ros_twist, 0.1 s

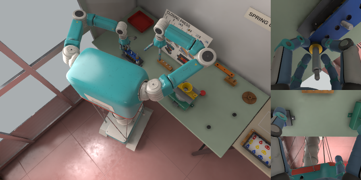R 364 -170 291, 0 0 -100, -90 -44 -1, 126, tips 0 -70 124, 91 0 113, 0 70 124, -92 0 113. L 414 129 95, -1 -5 -100, -34 -94 5, 32, tips 0 23 123, 23 0 123, 0 -22 123, -23 0 123. Base. Camera -307 -391 1258, 33 22 -92, 44 -90 -6

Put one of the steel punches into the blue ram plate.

right_twist: {linear: {x: 0.000, y: 0.000, z: 0.000}, angular: {x: 0.00, y: 0.00, z: 0.00}}
right_gripper: {position: 0.126}
right_thumb: {thumb_x: 0.000, thumb_y: 0.000, thumb_z: 0.000}
right_index: {index_x: 0.000, index_y: 0.000, index_z: 0.000}
right_middle: {middle_x: 0.000, middle_y: 0.000, middle_z: 0.000}
right_ring: {ring_x: 0.000, ring_y: 0.000, ring_z: 0.000}
left_twist: {linear: {x: 0.000, y: 0.000, z: 0.000}, angular: {x: 0.00, y: 0.00, z: 0.00}}
left_gripper: {position: 0.031}
left_thumb: {thumb_x: 0.000, thumb_y: 0.000, thumb_z: 0.000}
left_index: {index_x: 0.000, index_y: 0.000, index_z: 0.000}
left_middle: {middle_x: 0.000, middle_y: 0.000, middle_z: 0.000}
left_ring: {ring_x: 0.000, ring_y: 0.000, ring_z: 0.000}
cmd_vel: {linear: {x: 0.000, y: 0.000}, angular: {z: 0.00}}
